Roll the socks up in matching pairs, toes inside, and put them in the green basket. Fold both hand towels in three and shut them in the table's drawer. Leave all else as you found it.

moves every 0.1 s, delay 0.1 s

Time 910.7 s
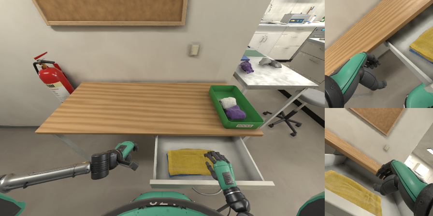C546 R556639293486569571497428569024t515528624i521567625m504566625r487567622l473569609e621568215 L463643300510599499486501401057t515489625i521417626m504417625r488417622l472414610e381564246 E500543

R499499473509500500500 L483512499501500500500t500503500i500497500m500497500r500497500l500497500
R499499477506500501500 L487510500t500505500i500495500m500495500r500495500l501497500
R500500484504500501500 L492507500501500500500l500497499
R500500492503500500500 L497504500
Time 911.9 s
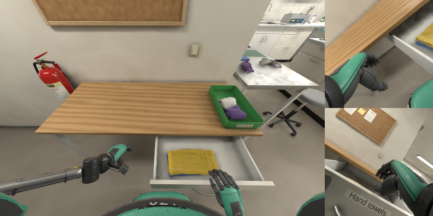C546 R555638274485556581497418557025t515527624i521567625m504566625r487567622l473569609e619570209 L455649300510599501485503401072t515497625i521410626m504409625r488409622l472407608e379561242 E500543

R499504469501500501500
R500507474500499501500
R501517478497498500500
R501526482495498501500
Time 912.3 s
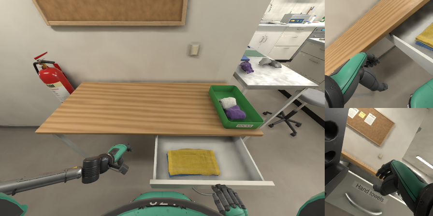C546 R555641261484556581497417556025t515527624i521567625m504566625r487567622l473569609e618570205 L455649300510599501485503401072t515497625i521410626m504409625r488409622l472407608e379561242 E500543

R500531490494499501500
R500533496493499501500
R500530503494499500500
R501526508495500499500
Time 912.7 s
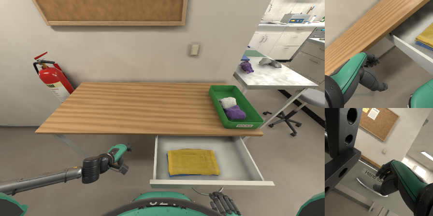C546 R555655257482562576497422563025t515527624i521567625m504566625r487567622l473569609e614575203 L455649300510599501485503401072t515497625i521410626m504409625r488409622l472407608e379561242 E500543

R501520511496500499500
R500514509497500500500
R500507505498500500500
hold
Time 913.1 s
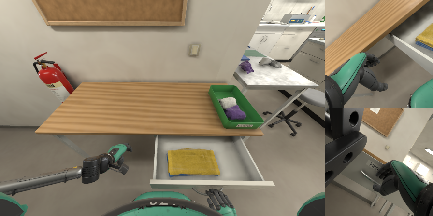C546 R555663261482566573496425567025t515527624i521567625m504566625r487567622l473569609e611579204 L455649300510599501485503401072t515497625i521410626m504409625r488409622l472407608e379561242 E500543

hold
R501503502t500501500
R501507504r500499500l499498500
R500508505500501500500t501505499i500497499m500498499
R500507505t500502500i500498500m500497500r500497500l500498500
